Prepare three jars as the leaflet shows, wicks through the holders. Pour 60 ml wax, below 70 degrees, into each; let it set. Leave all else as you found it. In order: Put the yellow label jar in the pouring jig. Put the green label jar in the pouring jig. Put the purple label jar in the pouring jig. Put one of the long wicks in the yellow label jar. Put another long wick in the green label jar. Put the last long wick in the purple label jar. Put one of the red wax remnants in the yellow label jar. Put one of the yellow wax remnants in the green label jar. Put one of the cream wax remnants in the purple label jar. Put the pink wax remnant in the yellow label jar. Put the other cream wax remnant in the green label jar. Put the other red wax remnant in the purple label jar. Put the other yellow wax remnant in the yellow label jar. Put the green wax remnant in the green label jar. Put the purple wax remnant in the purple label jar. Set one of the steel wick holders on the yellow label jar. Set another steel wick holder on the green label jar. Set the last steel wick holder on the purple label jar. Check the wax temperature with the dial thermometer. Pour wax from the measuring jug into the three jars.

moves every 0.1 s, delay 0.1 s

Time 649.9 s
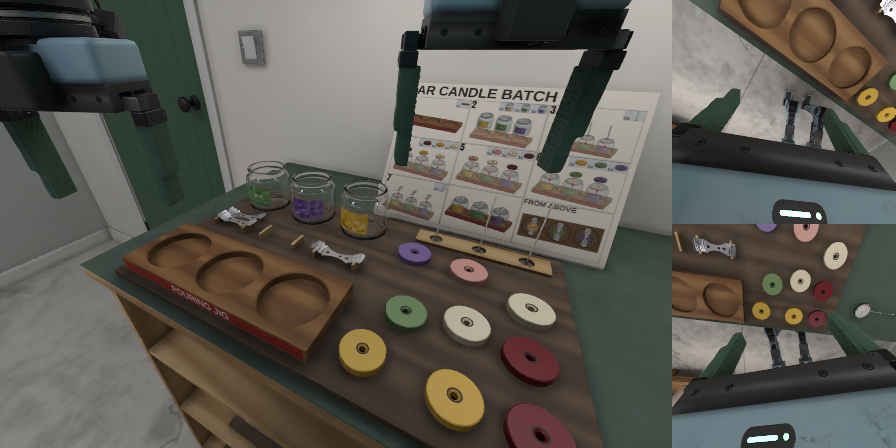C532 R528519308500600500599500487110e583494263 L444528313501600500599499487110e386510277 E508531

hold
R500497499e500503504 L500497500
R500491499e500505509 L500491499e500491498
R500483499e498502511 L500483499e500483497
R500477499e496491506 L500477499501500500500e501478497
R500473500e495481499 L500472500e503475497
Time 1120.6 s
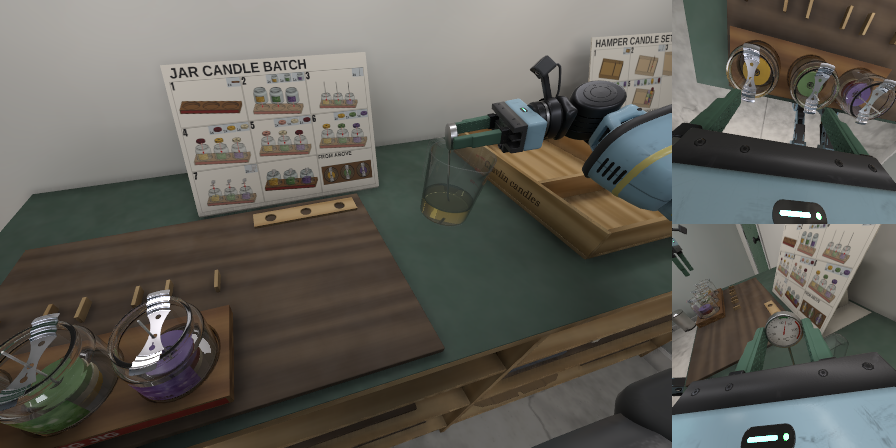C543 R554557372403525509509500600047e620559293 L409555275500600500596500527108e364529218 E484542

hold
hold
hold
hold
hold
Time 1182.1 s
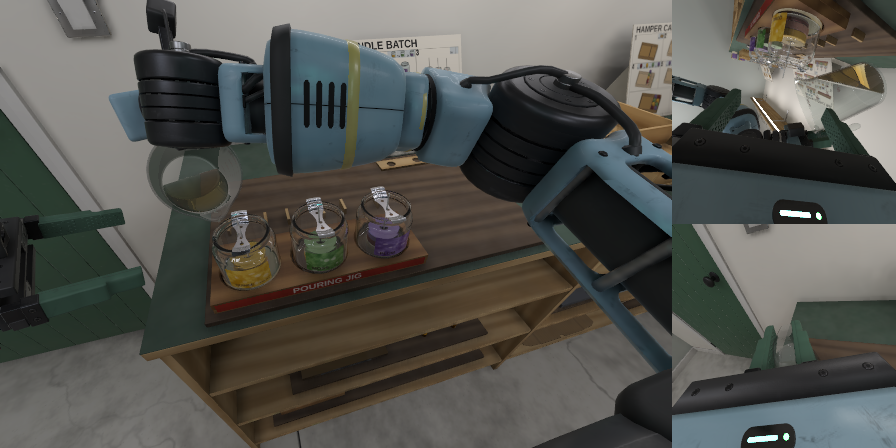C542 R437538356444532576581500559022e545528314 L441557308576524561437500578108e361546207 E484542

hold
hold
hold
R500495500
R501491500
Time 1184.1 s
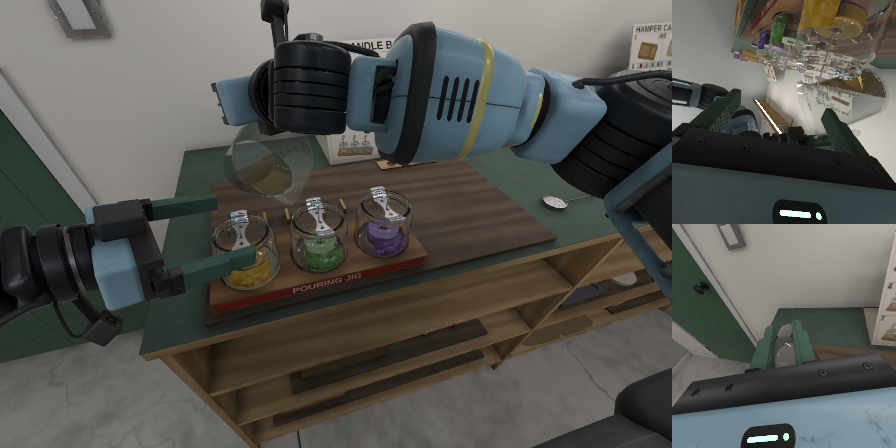C542 R464535363443527577581500559022e571529316 L468557316576524560438500578108e368535232 E484542

R504500500
hold
hold
hold
hold
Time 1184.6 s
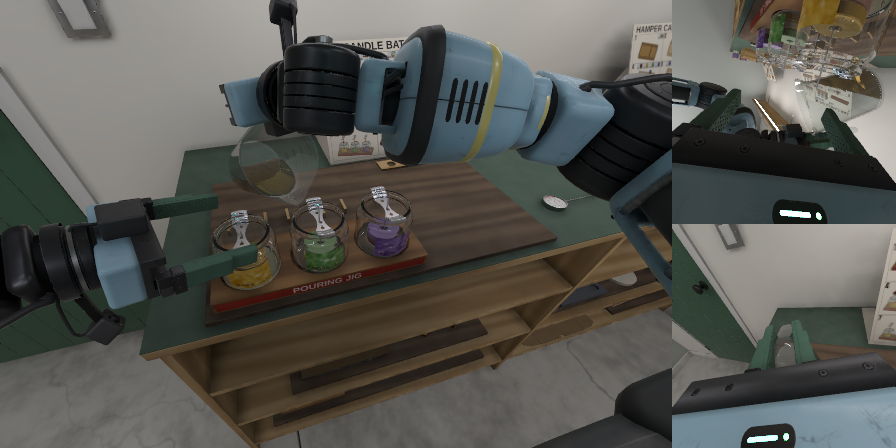C542 R466536363443527577581500559022e573530316 L468557316576524560438500578108e368536232 E484542

hold
hold
hold
hold
hold
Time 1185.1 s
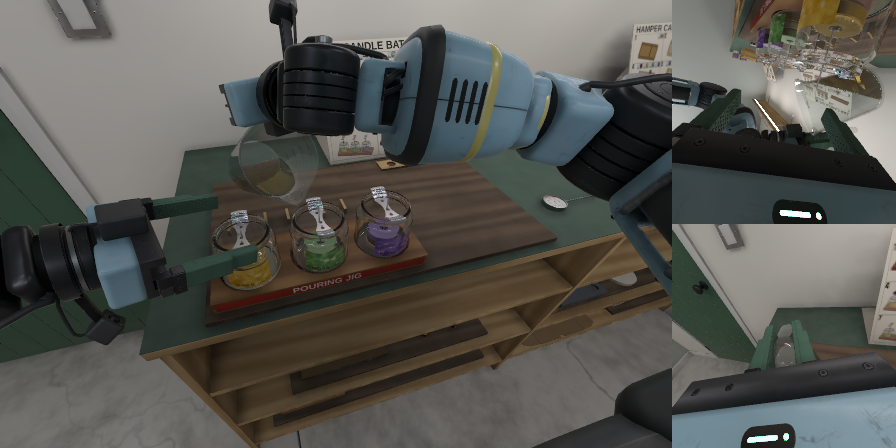C542 R466536363443527577581500559022e573530316 L468557316576524560438500578108e368536232 E484542

hold
hold
hold
hold
hold
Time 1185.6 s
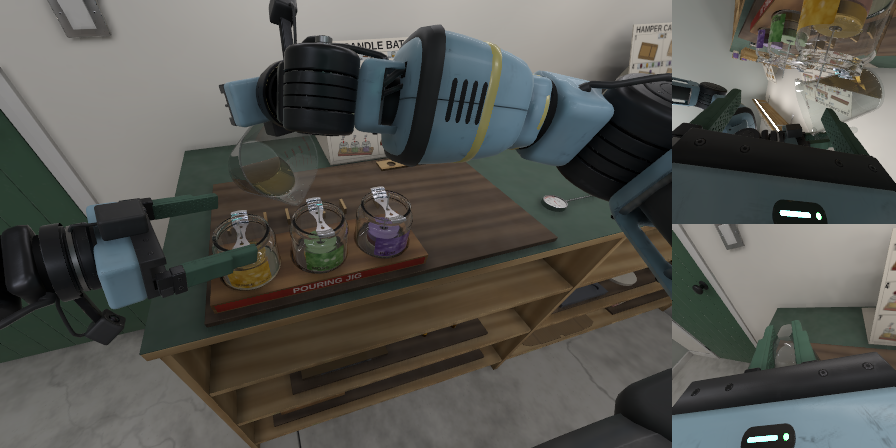C542 R466536363443527577581500559022e573530316 L468557316576524560438500578108e368536232 E484542

hold
hold
hold
hold
hold
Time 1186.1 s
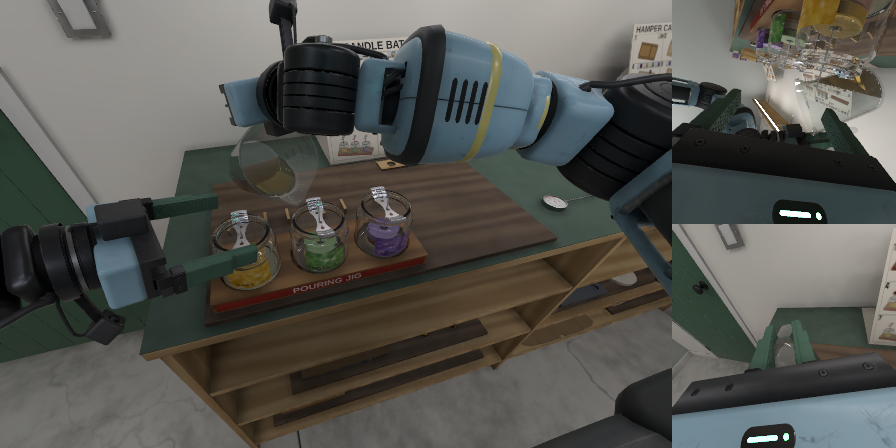C542 R466536363443527577581500559022e573530316 L468557316576524560438500578108e368536232 E484542

hold
hold
hold
R501499499501500500500
R503499498501500501500
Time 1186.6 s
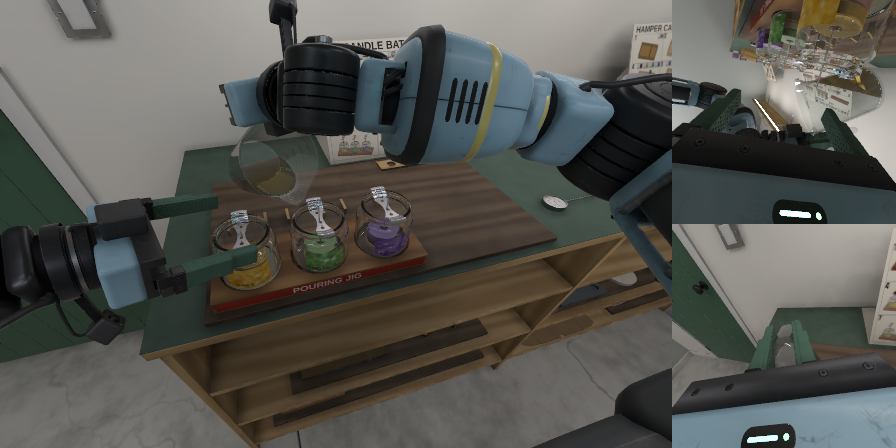C542 R466536363443527577581500559022e573530316 L468557316576524560438500578108e368536232 E484542

R504499497502500502500
R504498496502500502500
R503498495503500501500
R504497496503500502500
R504498496502500502500
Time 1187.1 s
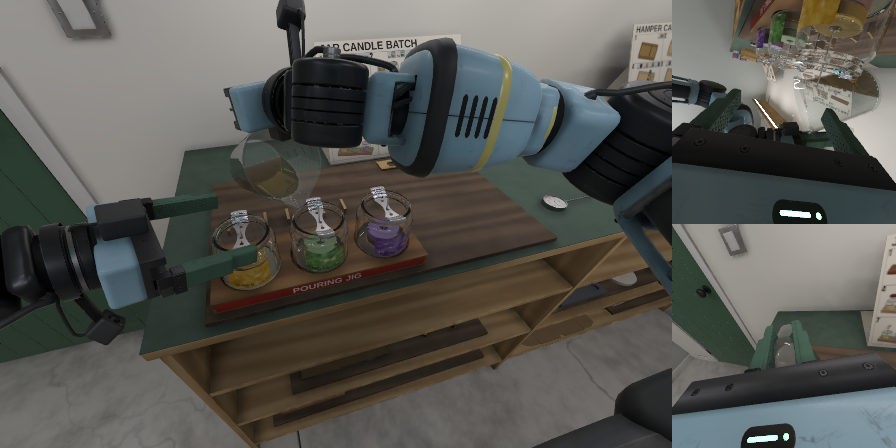C542 R467535361442523578580500559022e575532316 L468557316576524560438500578108e368536232 E484542

R503497497502500502500
R502497497502500501500
R501498498502500501500
R501497499
R501498499501500501500
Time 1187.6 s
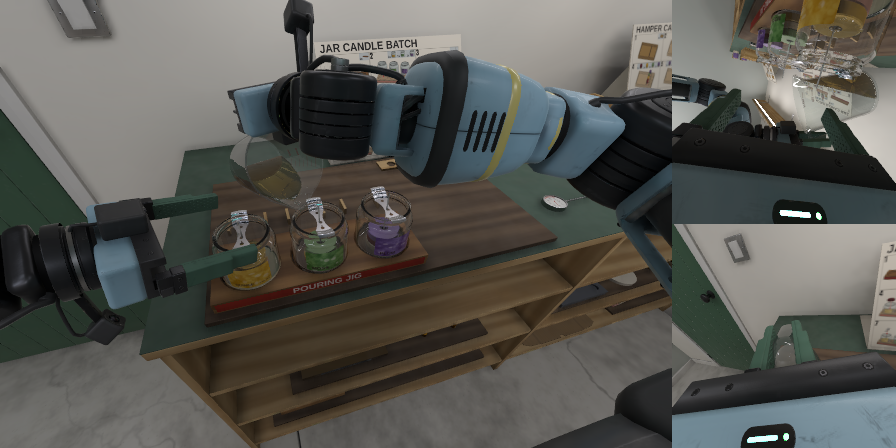C542 R469534360442518579580500559022e577533316 L468557316576524560438500578108e368536232 E484542

hold
R501499499
R501499499501500500500
R500498499
R500499499501500501500
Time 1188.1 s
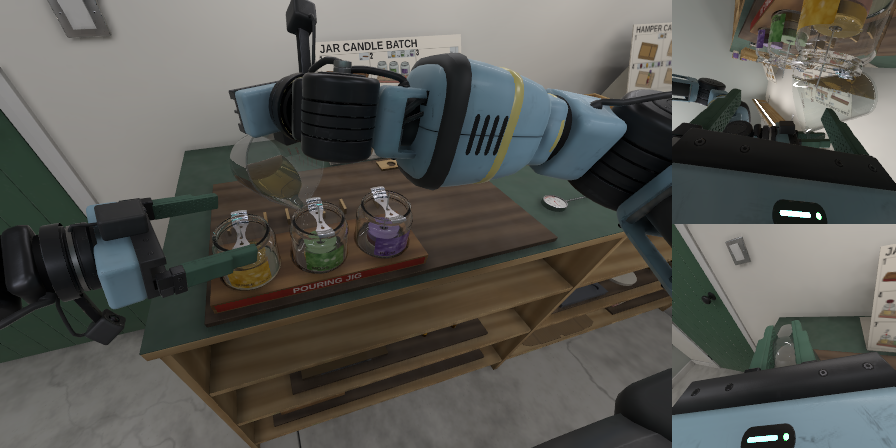C542 R469534359442517579581500559022e577533316 L468557316576524560438500578108e368536232 E484542

R500498499
R501499499
R501498499
R501498499501500501500
hold
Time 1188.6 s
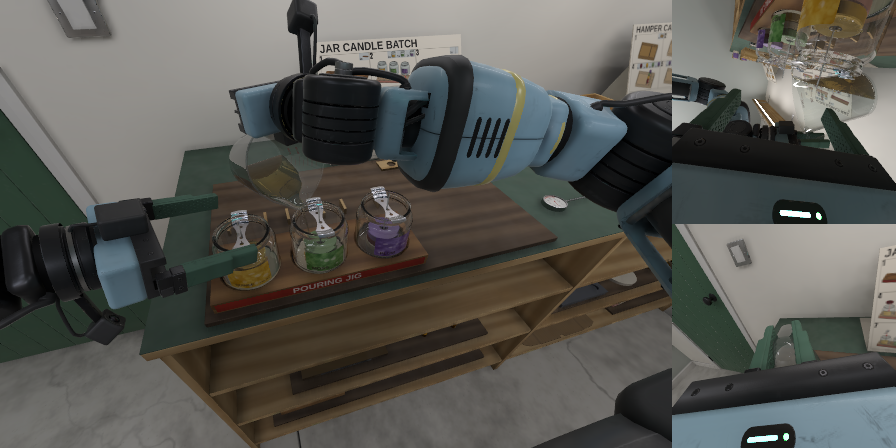C542 R469533359441516580580500559022e577534316 L468557316576524560438500578108e368536232 E484542

R500499499
hold
R500498499501500500500
R501499499
R501499499501500501500
